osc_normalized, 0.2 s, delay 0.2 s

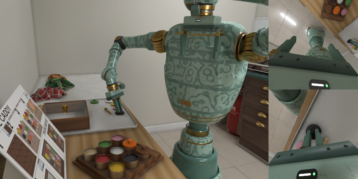R 271 -357 847, -9 32 -94, 97 25 0, 14. L 357 152 1222, -1 -1 -100, 0 -100 1, 110. Base. Camera 1019 510 1296, -68 -68 -27, -71 70 2

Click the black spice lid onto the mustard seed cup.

[0.001, 0.006, 0.120, 0.004, 0.004, -0.013, 1.00, 0.000, 0.000, 0.000, 0.000, 0.000, 0.000, -1.00, 0.000, 0.000, 0.000]
